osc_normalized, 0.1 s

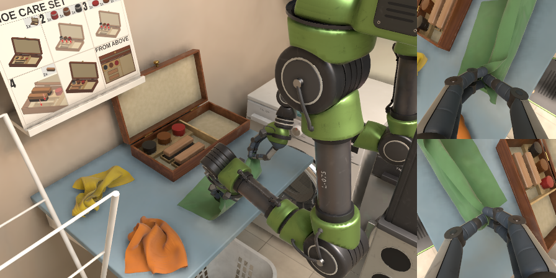R 409 -94 978, 52 30 -80, 84 -32 43, 0, tips 0 -3 145, 12 2 146, -12 2 147. L 381 110 961, 53 -27 -81, -83 -37 -42, 0, tips 0 3 144, 12 -6 147, -12 -7 145. Base. Camera -179 808 1815, 53 -61 -59, -75 -66 -1

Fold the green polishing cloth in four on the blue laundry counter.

[0.046, 0.012, -0.020, -0.003, 0.056, -0.061, 1.00, 0.000, 0.000, 0.000, 0.000, 0.000, 0.000, 0.000, 0.000, 0.000, 0.034, 0.003, -0.015, -0.007, 0.056, 0.071, 1.00, 0.000, 0.000, 0.000, 0.000, 0.000, 0.000, 0.000, 0.000, 0.000, 0.000, 0.000, 0.000]
